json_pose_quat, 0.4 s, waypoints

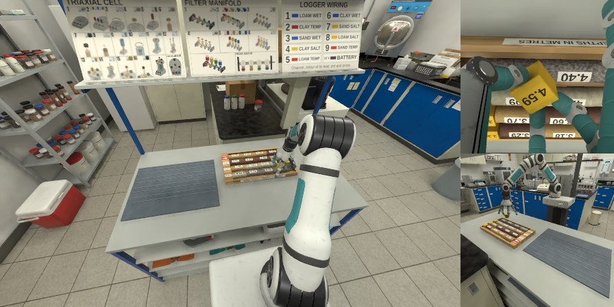R 610 -256 968, 13 1 -99, 80 59 11, 33, tips 0 -27 146, 92 -30 144, 14 19 146, -14 19 146, -93 -31 144. Base. Camera 24 170 1664, 72 -14 -68, -18 -98 0
{"arm": {"position": [0.610, -0.256, 0.968], "rotation": [0.059, 0.454, 0.888, 0.033], "gripper": 0.033, "thumb": [0.000, -0.027, 0.146], "index": [0.092, -0.030, 0.144], "middle": [0.014, 0.019, 0.146], "ring": [-0.014, 0.019, 0.146], "little": [-0.093, -0.031, 0.144]}, "base": [0.000, 0.000, 0.000]}

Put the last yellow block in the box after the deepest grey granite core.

{"arm": {"position": [0.629, -0.348, 0.961], "rotation": [0.063, 0.682, 0.726, 0.056], "gripper": 0.019, "thumb": [0.000, -0.019, 0.142], "middle": [0.013, 0.012, 0.143], "ring": [-0.013, 0.012, 0.143], "little": [-0.093, -0.030, 0.144]}}
